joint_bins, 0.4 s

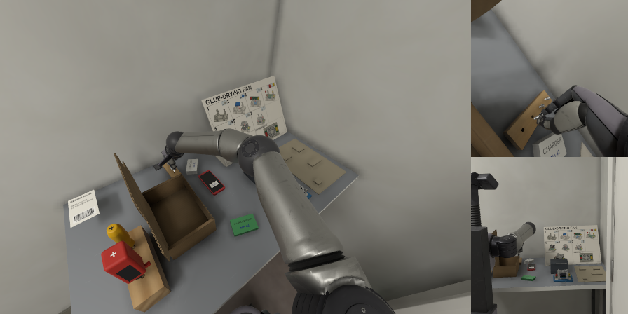R joints 102 15 53 58 -79 -35 29, 681 -37 61, 0 0 -100, 96 28 0, 0, tips 12 28 105, 14 45 106, 5 37 60, -8 34 54. Torso joints 717. Base. Head -27 44. Camera 125 -37 594, 64 -33 -70, -46 -89 0

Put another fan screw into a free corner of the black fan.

144 201 147 190 143 119 49 0 128 128 128 128 128 128 128 128 128 128 128 128 128 128 128 128 128 128
